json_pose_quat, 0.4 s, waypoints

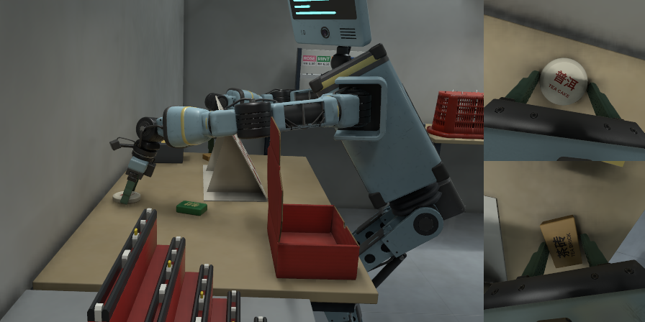R 608 -113 17, 0 0 -100, 70 -71 0, 57. L 686 471 18, 33 10 -94, 28 -96 0, 86. Base. Camera 17 1767 484, 24 -94 -24, -97 -26 4
{"right": {"position": [0.608, -0.113, 0.017], "rotation": [0.001, 0.925, 0.381, 0.002], "gripper": 0.057}, "left": {"position": [0.686, 0.471, 0.018], "rotation": [0.024, -0.975, -0.140, -0.173], "gripper": 0.086}, "base": [0.000, 0.000, 0.000]}

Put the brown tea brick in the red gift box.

{"right": {"rotation": [0.001, 0.925, 0.380, 0.003], "gripper": 0.050}, "left": {"gripper": 0.079}}
